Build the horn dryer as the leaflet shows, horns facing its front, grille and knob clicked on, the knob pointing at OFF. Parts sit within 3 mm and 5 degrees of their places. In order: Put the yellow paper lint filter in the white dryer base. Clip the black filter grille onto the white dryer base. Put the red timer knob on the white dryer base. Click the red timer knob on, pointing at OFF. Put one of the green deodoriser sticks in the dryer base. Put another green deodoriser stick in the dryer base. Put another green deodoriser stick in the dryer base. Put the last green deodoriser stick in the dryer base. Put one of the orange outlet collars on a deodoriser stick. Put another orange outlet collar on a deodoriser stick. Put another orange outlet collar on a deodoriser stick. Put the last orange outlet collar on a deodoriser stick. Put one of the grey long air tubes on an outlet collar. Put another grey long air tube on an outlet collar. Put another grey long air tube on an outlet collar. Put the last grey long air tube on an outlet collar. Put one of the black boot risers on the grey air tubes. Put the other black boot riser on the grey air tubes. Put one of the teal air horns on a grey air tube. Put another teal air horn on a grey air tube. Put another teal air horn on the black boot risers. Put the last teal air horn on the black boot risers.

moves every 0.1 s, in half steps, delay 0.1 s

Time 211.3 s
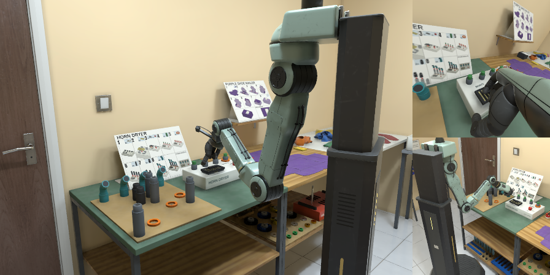C511 R493605611461592509519498598036t520518637i520595639m508552590r487549580e553602515

R458492398497492497500
R458494398497492497500
R457494399497492497500
R457494399
R458494398496494498500
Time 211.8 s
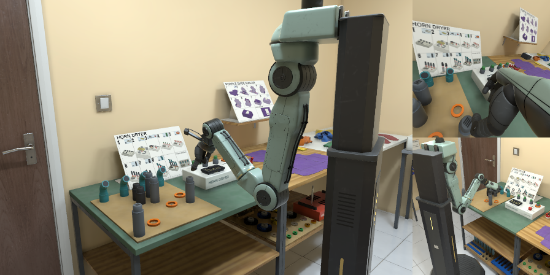C511 R483603586463593507514498599036t520518637i520595639m508552590r487549580e555604506

R458494398497492497500
R457492399497492497500
R457494399496492498500
R457494399496492498500
R457494399497492497500
